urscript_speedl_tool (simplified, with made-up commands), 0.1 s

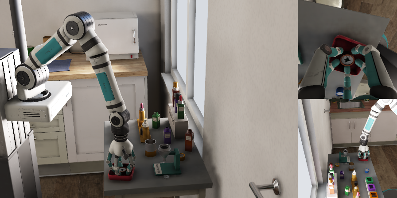R -134 941 1501, 0 100 0, -78 0 62, 48, tips 0 -32 147, 30 -10 146, 19 26 147, -19 26 147, -30 -10 147. Camera 968, -1 38 93, 100 2 0

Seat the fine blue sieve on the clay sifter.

speedl(in_tool([-0.003, 0.002, -0.022, 0.00, 0.00, 0.00]), a=5)
rq_move(176)
set_thumb([0.000, 0.000, 0.000])
set_index([0.000, 0.000, 0.000])
set_middle([0.000, 0.000, 0.000])
set_ring([0.000, 0.000, 0.000])
set_little([0.000, 0.000, 0.000])
